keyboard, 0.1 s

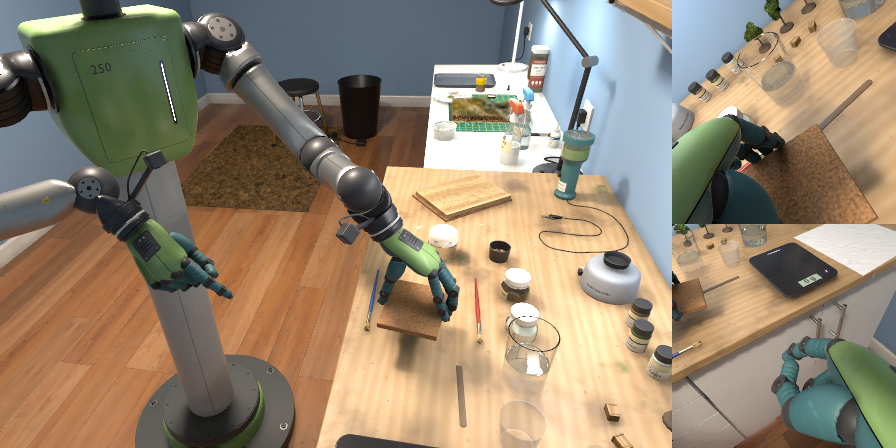R -239 491 625, 46 80 39, 47 16 -87, 0, tips 33 78 94, 29 110 121, 5 41 64, -10 38 59, -22 37 54. L 106 561 605, -2 100 -9, -92 2 39, 96, tips 15 9 124, 21 -102 125, 4 -103 125, -13 -102 122, -27 -98 106. Camera 635, -3 54 84, 100 5 0

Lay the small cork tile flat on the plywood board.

L> d9 r4 w20 e2 x14
